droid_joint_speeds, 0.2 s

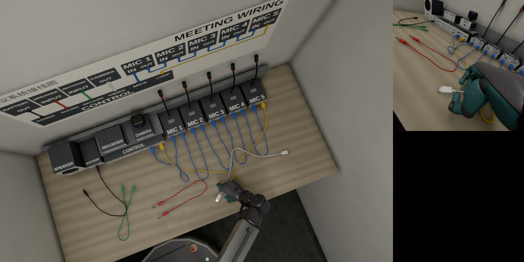R joints 60 72 203 42 -82 -78, 460 -456 27, -8 33 -94, 97 25 1, 9, tips 18 28 104, 18 68 105, 6 37 87, -8 32 78, -18 32 70. Torso joints 699. Base. Camera 560 -367 1404, 17 -7 -98, -42 -91 0

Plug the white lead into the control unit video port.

[-0.02, -0.01, -0.006, -0.04, -0.01, -0.07, 0.90, 0.000, 0.000, 0.000, 0.000, 0.000, 0.000, 0.000, 0.000, 0.000, 0.000, 0.000, 0.000, 0.000, 0.000, 0.000, 0.000, 0.000, 0.000, 0.00]
